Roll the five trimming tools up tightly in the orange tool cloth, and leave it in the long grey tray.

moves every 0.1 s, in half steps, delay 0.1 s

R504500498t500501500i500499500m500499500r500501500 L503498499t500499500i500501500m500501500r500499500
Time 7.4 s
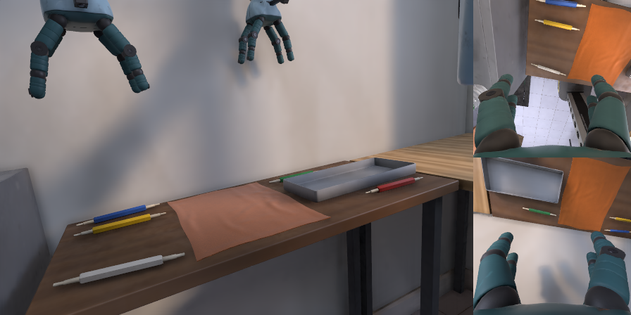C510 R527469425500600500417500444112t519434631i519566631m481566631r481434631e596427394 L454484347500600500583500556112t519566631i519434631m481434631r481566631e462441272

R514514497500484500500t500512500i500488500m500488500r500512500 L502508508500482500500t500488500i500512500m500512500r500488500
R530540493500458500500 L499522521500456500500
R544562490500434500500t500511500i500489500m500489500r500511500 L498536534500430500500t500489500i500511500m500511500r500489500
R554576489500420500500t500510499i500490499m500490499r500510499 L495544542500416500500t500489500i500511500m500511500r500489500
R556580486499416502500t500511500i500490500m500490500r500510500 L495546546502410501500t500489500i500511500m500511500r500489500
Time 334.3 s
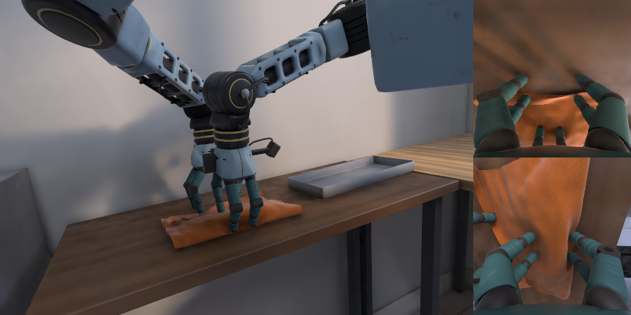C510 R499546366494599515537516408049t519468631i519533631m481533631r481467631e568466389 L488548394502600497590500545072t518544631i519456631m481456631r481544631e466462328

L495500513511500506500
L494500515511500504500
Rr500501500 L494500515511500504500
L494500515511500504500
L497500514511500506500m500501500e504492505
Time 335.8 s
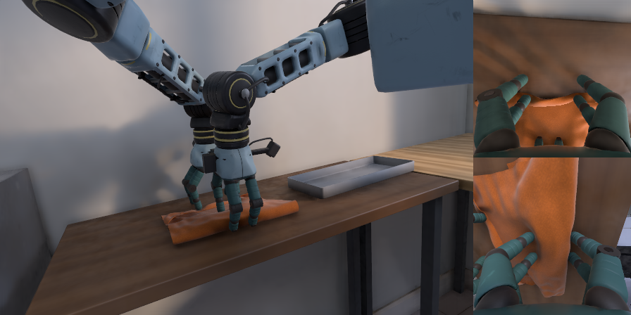C510 R499546366494599515537516408051t519466631i519533631m481533631r481467631e568466389 L486548398497600508589499545072t518544631i519456631m481456631r481544631e466460328

R500504500492500498500t500499500r500498500 L502502496m500499501
R502506501485500494500t500498500i500503500m500504500r500496500 L503502495
R501508503482500495500t500498500m500503500 L505502491r500501500
R501510503483500493500i500502500r500497500 L503502490
R501510503483500493500 L504502489m500499500
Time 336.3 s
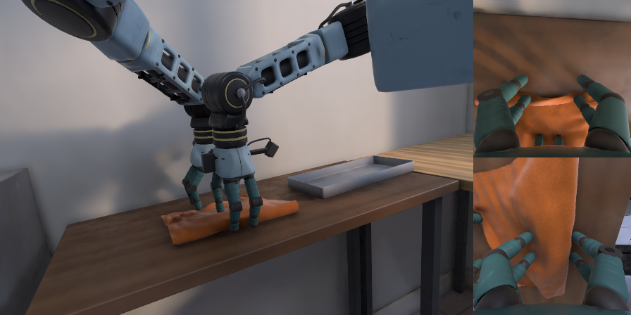C510 R499547366497600509537510408057t519463631i519536631m481536631r481464631e568467389 L486548398496600508590500545072t518544631i519456631m481456631r481544631e466460328

R501510503485500494500 L504498489
L505486491
R500502500494500499500t500505500i500495500m500495500r500505500 L501468494
L495446493
Rt500505500m500495500 L484432484
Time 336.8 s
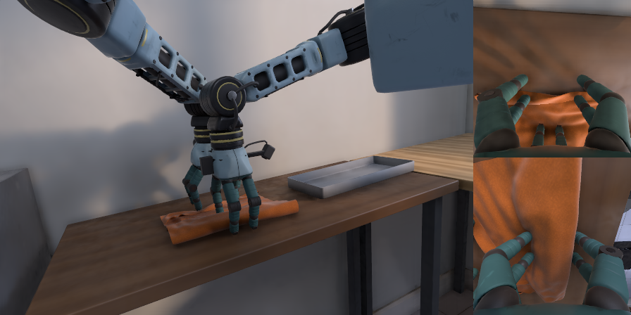C510 R499548367500600501537501407058t519463631i519537631m481536631r481462631e569470389 L486547396496600508590500545072t518544631i519456631m481455631r481545631e465458327

Rt500505500i500495500m500495500r500505500 L463436473498502499500m500501500
Rt500505500i500495500m500495500r500505500 L441450461495504497500r500499500
Rt500505500i500495500m500495500r500505500 L426466452492506498500
Rt500505500i500495500m500495500r500505500 L414476448492508498500
Rt500506500i500494500m500495500r500505500 L411480447492508498500
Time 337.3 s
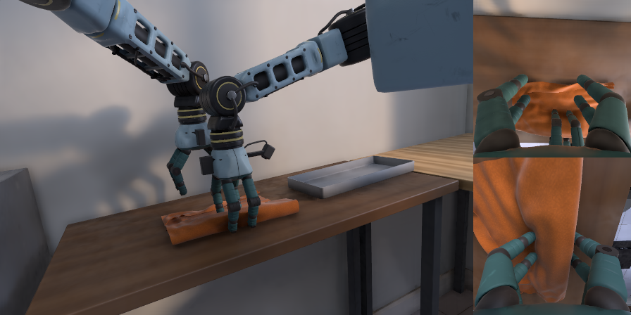C510 R499548367500600500537500407046t519469631i519531631m481530631r481467631e569470389 L480536392497600507590499543072t518544631i519456631m481456631r481544631e458453319

R503502499t500501500m500494500 L409484446490508497500
Ri500494500m500494500r500506500 L409484446490506497500
Ri500494500m500494500 L414486448492506498500e477492455
Ri500494500m500494500r500506500 L440488465494504499500e486496472
Ri500493499m500493499r500501499 L468492480e494494485
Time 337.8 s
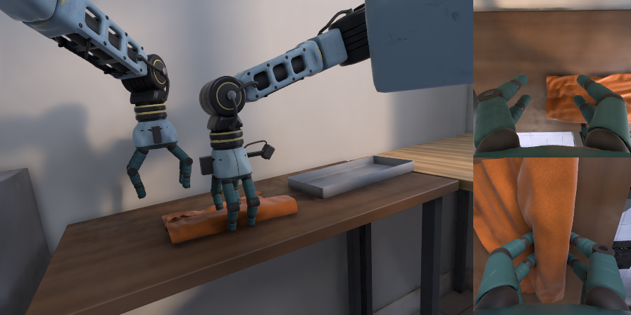C510 R499548367500600500537500407039t519471632i519526632m481525632r481471631e569470389 L463533381500600502592499539072t518544631i519456631m481456631r481544631e451452308

Ri500493499m500493499
Ri500493499m500492499
Rr500501500
Ri500499499m500493499r500501500
Rt500503499i500496498m500495498r500504499
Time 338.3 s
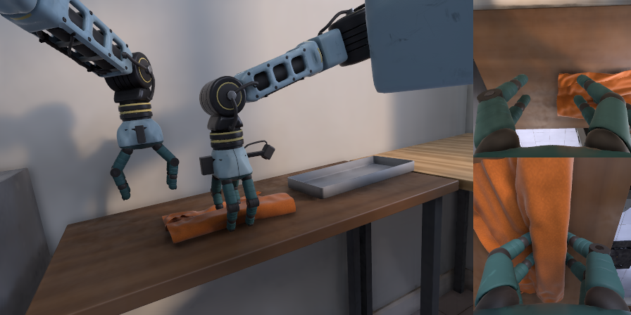C510 R499548367500600500537500407035t519469632i519521632m481521632r481469631e569470389 L457532378500600500593500538072t518544631i519456631m481456631r481544631e451451306

Rt500506498i500491497m500492497r500508498
Rt500506499r500508499
hold
Ri500493498
hold
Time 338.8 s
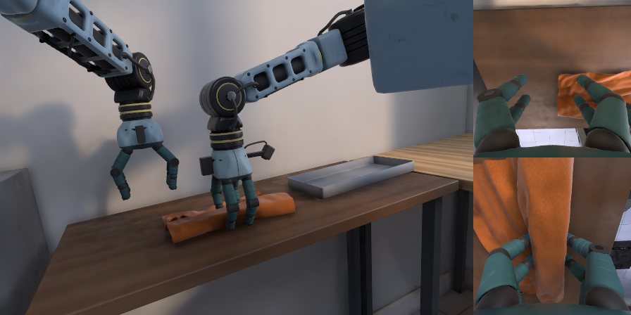C510 R499548367500600500537500407032t519470631i519518631m481519631r481470631e569470389 L457532378500600500593500538072t518544631i519456631m481456631r481544631e451451306

Rt500504499i500495499m500494499r500506499
Rt500504499i500496499r500506499
Rt500504499i500496499m500496499r500506499
hold
Rm500496500
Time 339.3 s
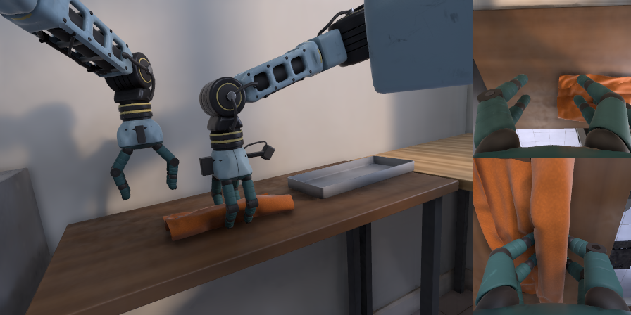C510 R499548367500600500537500407022t519474630i519513629m481513630r481475630e569470389 L457532378500600500593500538072t518544631i519456631m481456631r481544631e451451306

Rt500503500i500497500m500496499
Rr500505499
Rt500504500i500495499m500495498r500506499
R503498499r500507499
Rt500504499i500494498m500494498
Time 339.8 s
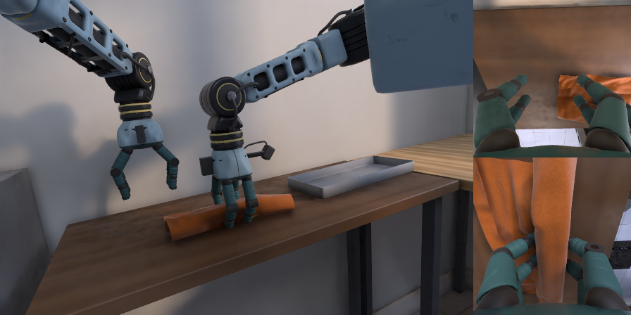C510 R499548367500600500537500407019t519476630i519511630m481512630r481476630e569470389 L457532378500600500593500538072t518544631i519456631m481456631r481544631e451451306

Rt500504499r500507499
hold
Rm500494499
hold
Rt500504499m500494498
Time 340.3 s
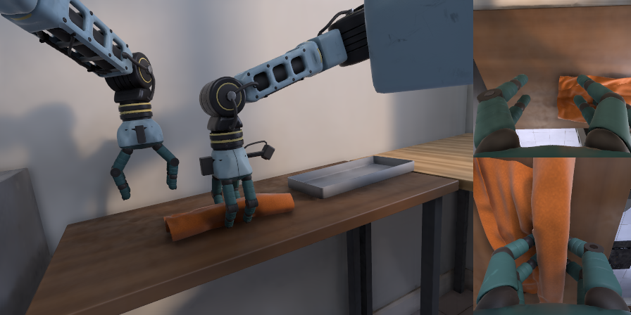C510 R499548367500600500537500407016t519478630i519510629m481511630r481478630e569470389 L457532378500600500593500538072t518544631i519456631m481456631r481544631e451451306

Ri500494499
Rr500507498
Ri500494498
Rm500494498
hold
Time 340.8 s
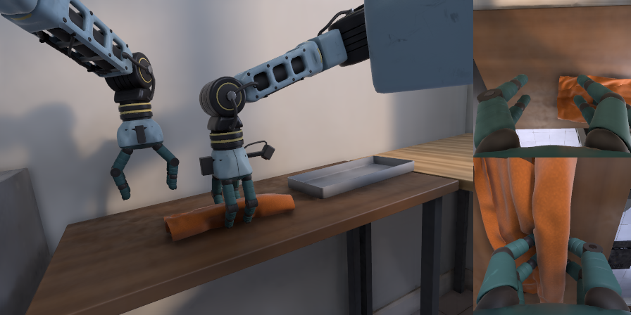C510 R499548367500600500537500407016t519478630i519510630m481511630r481478630e569470389 L457532378500600500593500538072t518544631i519456631m481456631r481544631e451451306

hold
hold
hold
hold
hold
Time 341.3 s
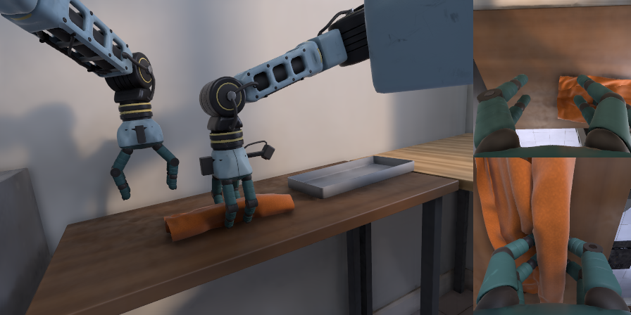C510 R499548367500600500537500407016t519478630i519510630m481511630r481478630e569470389 L457532378500600500593500538072t518544631i519456631m481456631r481544631e451451306

hold
hold
hold
hold
hold
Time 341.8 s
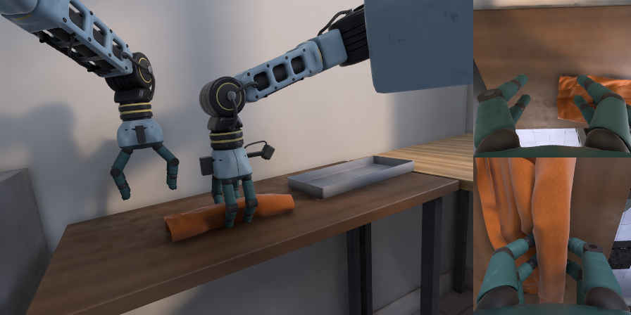C510 R499548367500600500537500407016t519478630i519510630m481511630r481478630e569470389 L457532378500600500593500538072t518544631i519456631m481456631r481544631e451451306

hold
hold
hold
hold
hold
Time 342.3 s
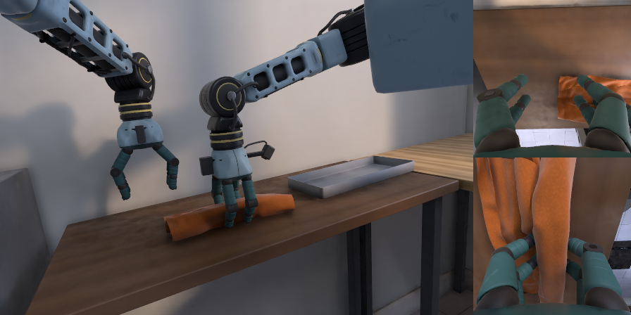C510 R499548367500600500537500407016t519478630i519510630m481511630r481478630e569470389 L457532378500600500593500538072t518544631i519456631m481456631r481544631e451451306

hold
hold
hold
hold
hold
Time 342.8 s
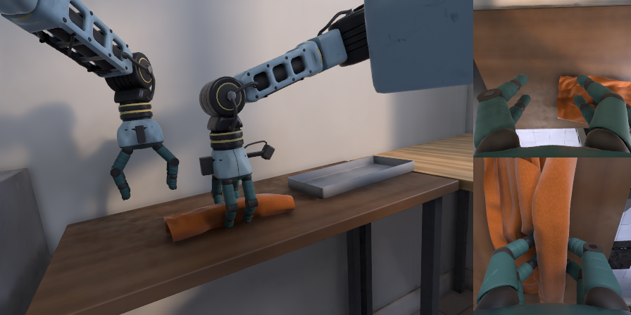C510 R499548367500600500537500407016t519478630i519510630m481511630r481478630e569470389 L457532378500600500593500538072t518544631i519456631m481456631r481544631e451451306

hold
hold
hold
hold
hold
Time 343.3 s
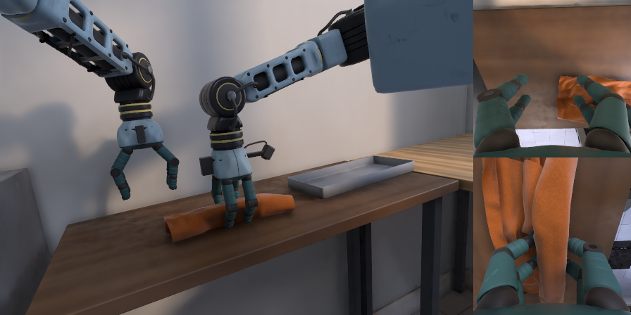C510 R499548367500600500537500407016t519478630i519510630m481511630r481478630e569470389 L457532378500600500593500538072t518544631i519456631m481456631r481544631e451451306

hold
hold
hold
hold
hold
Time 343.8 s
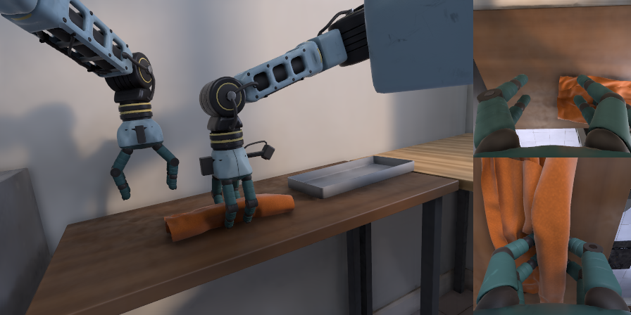C510 R499548367500600500537500407016t519478630i519510630m481511630r481478630e569470389 L457532378500600500593500538072t518544631i519456631m481456631r481544631e451451306

hold
hold
hold
hold
hold
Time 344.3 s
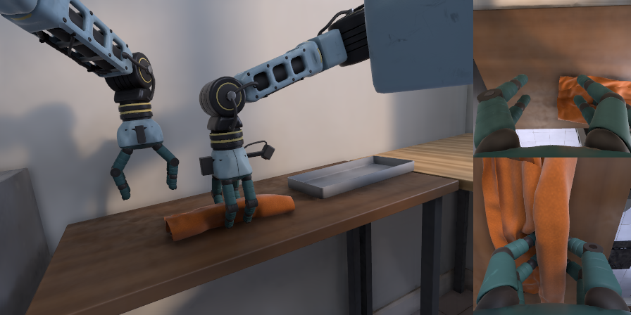C510 R499548367500600500537500407016t519478630i519510630m481511630r481478630e569470389 L457532378500600500593500538072t518544631i519456631m481456631r481544631e451451306

hold
hold
hold
hold
hold
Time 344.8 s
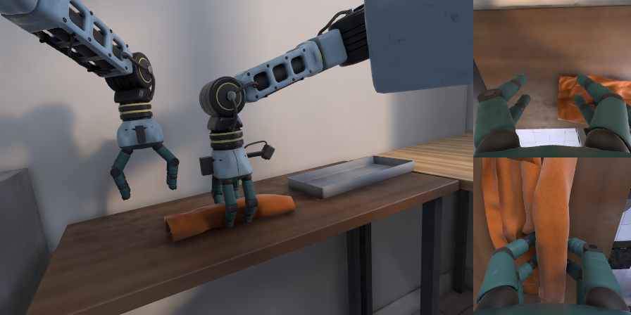C510 R499548367500600500537500407016t519478630i519510630m481511630r481478630e569470389 L457532378500600500593500538072t518544631i519456631m481456631r481544631e451451306

hold
hold
hold
hold
R503488499r500506499 L500498491500486500500t500506500i500494500m500494500r500506500
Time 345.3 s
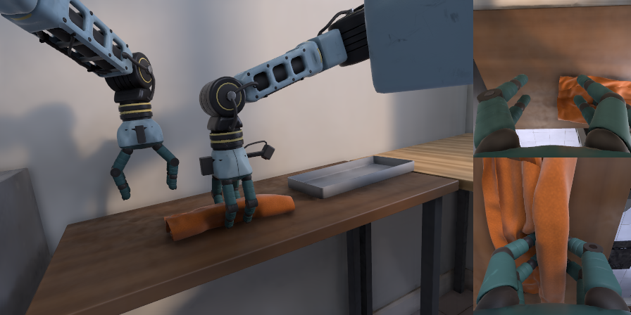C510 R499548367500600500537500407016t519478630i519510630m481511630r481478630e569470389 L457532378500600500593500538072t518544631i519456631m481456631r481544631e451451306

R503480499t500504500i500495499m500495498r500505499e499484502 L497496480500470500500t500514500i500486500m500486500r500514500
R503472499t500503500i500496499 L495494472500456500500
R503466499m500496499r500504499 L494492469500450500500t500508500
R502458501 L496492470500448500500
R500452504 L496492470500448500500i500498500
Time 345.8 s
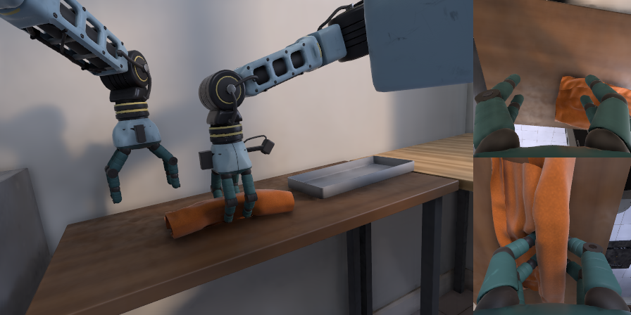C510 R499546367500600500537500407017t519478631i519510630m481511630r481478630e569467389 L456531375500600500586500551096t518557631i519445631m481445632r481555631e449450302

R500442509 L496492470500448500500
R499436511 L494492469499448502500
R502432513 L494494469499450502500
R507432513 L494492469500450500500
R510434515 L494492469500450500500
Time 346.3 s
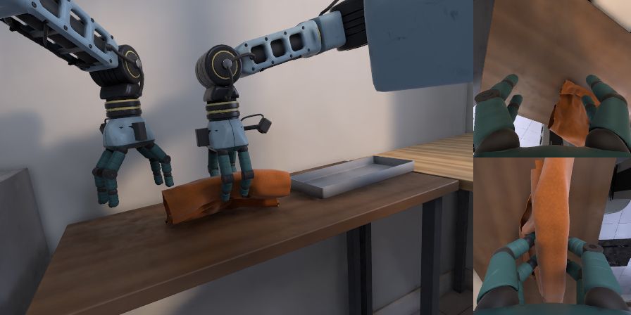C510 R498534368500600500537500407017t519478631i519510630m481511631r481478630e570462391 L454530369500600500560500580100t518558631i519442631m481442631r481558631e448449297

R515438515 L495492468498448499500
R511454513 L494494469498448499500
L496494470500448500500
R505488503 L494494469500450500500
L494492469500450500500
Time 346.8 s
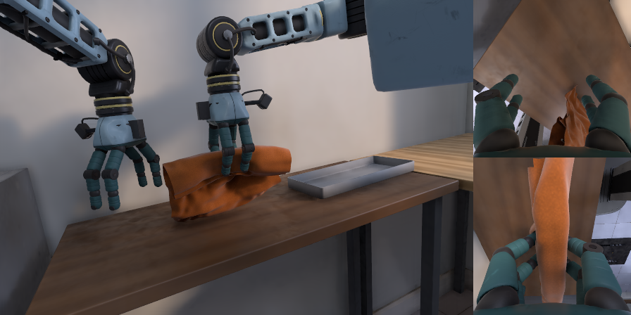C510 R500524371500600500537500407017t519478631i519510630m481511631r481478630e573457393 L453529363500600500529500596100t518558631i519442631m481442631r481558631e446449291

L494492469498450499500
L496492470500448500500
L496492470500448500500
L496492470500448500500
L494492469500450500500
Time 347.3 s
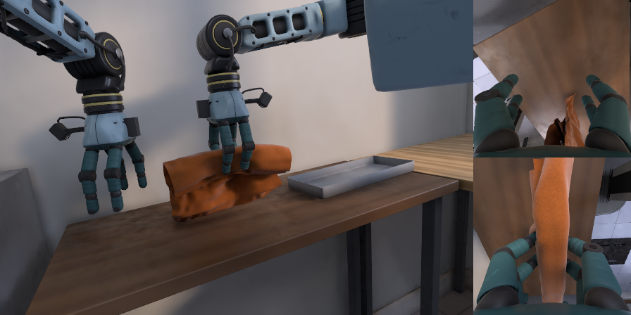C510 R500524371500600500537500407017t519478631i519510630m481511631r481478630e573457393 L451528357500600501495499600100t518558631i519442631m481442631r481558631e445449284

L496494470498452499500
L496496477498464499500
hold
hold
hold
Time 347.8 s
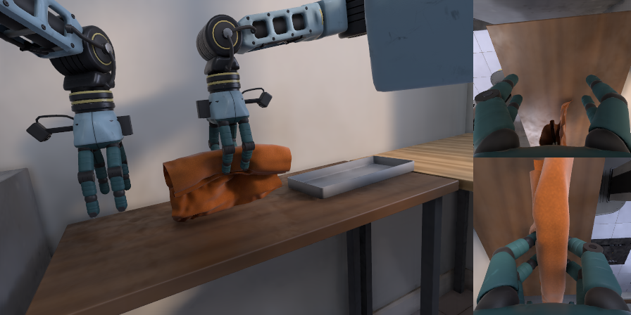C510 R500524371500600500537500407017t519478631i519510630m481511631r481478630e573457393 L450527353500600500467500594100t518558631i519442631m481442631r481558631e445450279

hold
hold
hold
hold
hold
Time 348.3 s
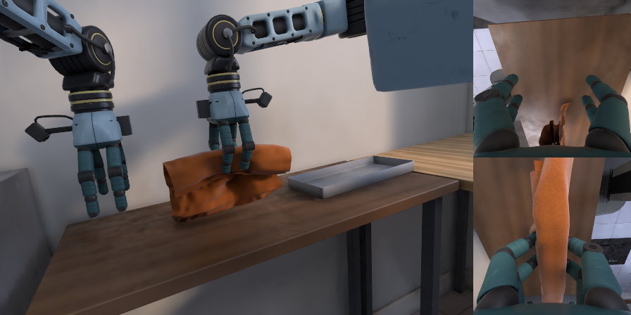C510 R500524371500600500537500407017t519478631i519510630m481511631r481478630e573457393 L450527352501600500466500594100t518558631i519442631m481442631r481558631e445450279

hold
hold
hold
hold
hold
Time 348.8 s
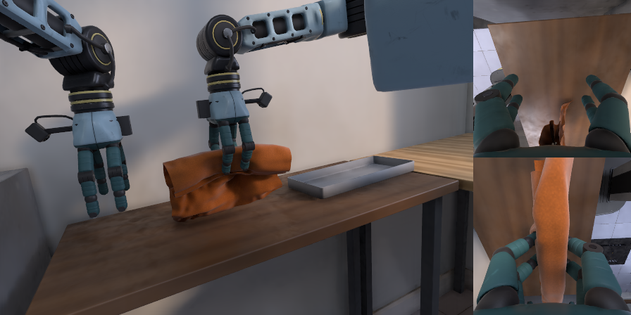C510 R500524371500600500537500407017t519478631i519510630m481511631r481478630e573457393 L450527352501600500466500594100t518558631i519442631m481442631r481558631e445450279

hold
hold
hold
hold
hold
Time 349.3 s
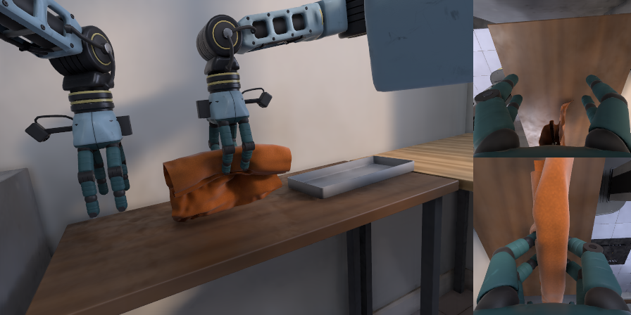C510 R500524371500600500537500407017t519478631i519510630m481511631r481478630e573457393 L450527352501600500466500594100t518558631i519442631m481442631r481558631e445450279

hold
R506516489 L507498513499516502500t500494500i500506500m500505500r500494500
R509536480 L512500527499530502500t500488500i500512500m500511500r500488500
R514552471 L516502538500544500500t500488500i500512500m500511500r500488500
R515556469 L517502544502548501500t500497500i500502500m500502500r500499500
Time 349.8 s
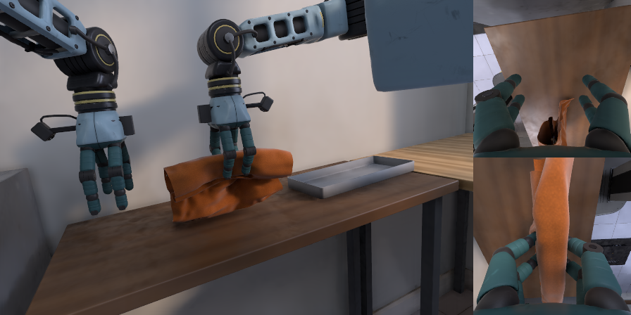C510 R501527369500600500537500407017t519478631i519510630m481511631r481478631e573458393 L451527355500600499474501597085t518550631i519449631m481449632r481551631e445450281

R516554467 L516504545502550501500t500497500i500506500m500505500r500494500
R515550469 L516502545502550501500t500497500i500504500r500497500
R515548469 L516502545500550500500m500503500
R515546469 L516502545500550500500t500499500i500501500
R514544471 L519504545502550501500t500497500i500505500m500505500r500494500
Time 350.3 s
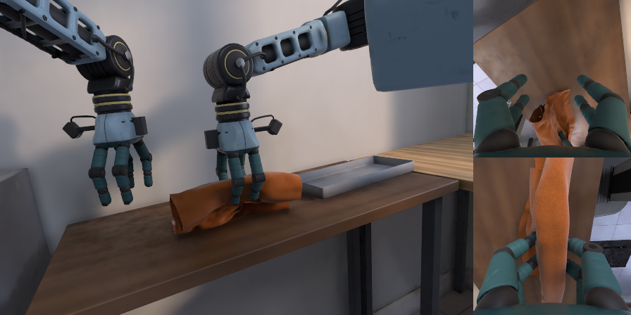C510 R503537364500600500537500407017t519478631i519510630m481511631r481478631e572462392 L453528363500600500504500600073t518545631i519455631m481454632r481545631e446450290

R513542473 L519504545502552501500t500499500i500501500m500502500r500499500
R511540476 L523504545502552501500t500496500i500505500m500504500r500495500
R510536482i500497499 L528506545502552501500t500501500i500499500m500499500r500502500
R508526489t500502500i500501500m500500499r500502500 L534506546502550501500
R506514494t500499500i500509500m500508500r500499500 L540508547504550502500
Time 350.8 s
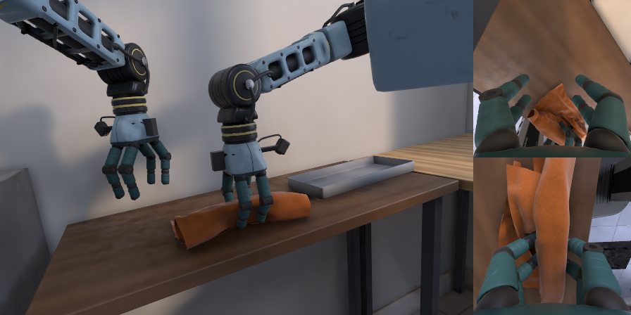C510 R505546359500600500537500407017t519478631i519511631m481511631r481478631e570467391 L457529373500600500541500591068t518543631i519458631m481457632r481542631e448451299

Rt500497500i500514500m500513500r500498500 L549510543504546502500i500498500
Ri500513500m500513500r500497500 L556512540505544503500
R503500499i500508500m500510500 L562512536505540503500
Rt500495500i500508500m500509500r500495500 L564512533505536503500
Rt500492500i500508500m500508500r500492500 L565512531505532503500e524500543
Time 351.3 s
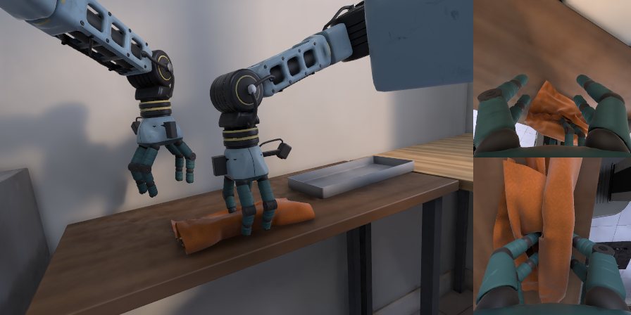C510 R505547359500600500537500407034t519475631i519525631m481525631r481475631e570468391 L466532381499600502567499574072t518544631i519456631m481456632r481544631e452452308

Ri500507500 L566514529505532503500e526502544
L566514529504532505500
L566514529503532504500
L566512529504530502500
R501498498502500501500 L566514529504530502500
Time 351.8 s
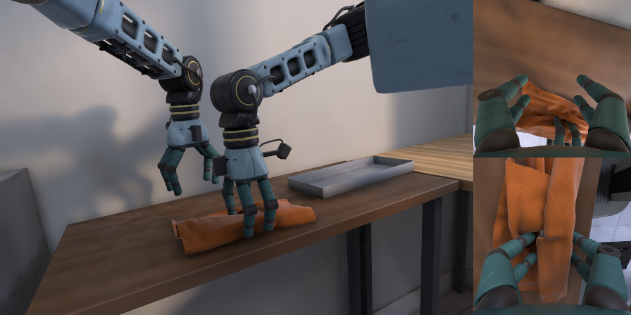C510 R505547359500600500537500407049t519467631i519532631m481532631r481468631e570468391 L479535388497600505582500558072t518544631i519456631m481456632r481544631e456453316

R501498498509500505500 L567514528505532503500
R502496496517500507500 L563512526505530503500
R505494496523500508500 L547508519504522502500
R503492495525500509500 L528504511
hold
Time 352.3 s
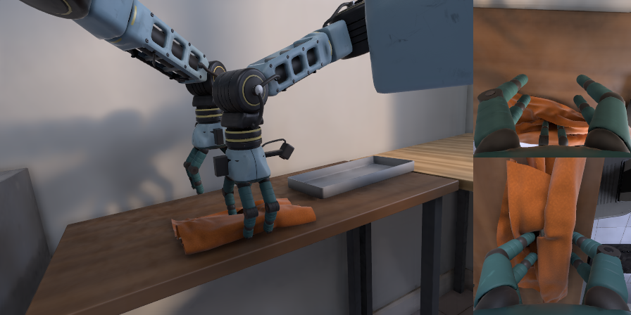C510 R505547359497600508537509408049t519467631i519532631m481532631r481467631e569466390 L490537393496600508591500542072t518544631i519456631m481456632r481544631e462455323

hold
R503498499504500502500
R503498499
hold
hold
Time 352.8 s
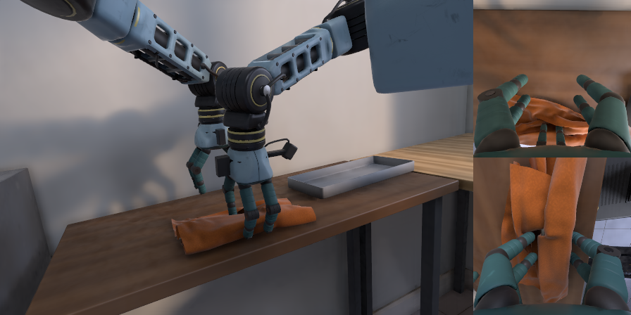C510 R505546359494599514537515408049t519467631i519532631m481532631r481467631e568464389 L490537393497600508591500541072t518544631i519456631m481456632r481544631e462455324

L507506483500512500500t500495500i500504500m500504500r500495500
L515512469499522502500
L520518456501532503500i500504500
L521522452500534504500t500495500i500504500m500504500r500495500
L521524454498534504500i500505500m500504500
L518526459499530502500m500504500
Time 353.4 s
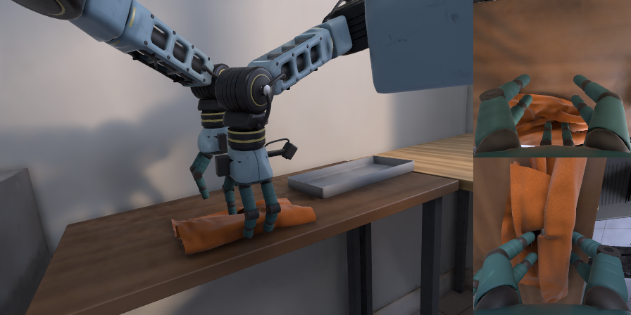C510 R505546358494599514537515408049t519467631i519532631m481532631r481467631e568464389 L493540388497600509596501528062t518539631i519460631m481460632r481539631e460455322

L514528471499522502500t500497500i500505500m500505500r500495500
L509530480t500500499i500501500m500502500r500499500
L506530489t500501500
L505530496t500501500
L504522497
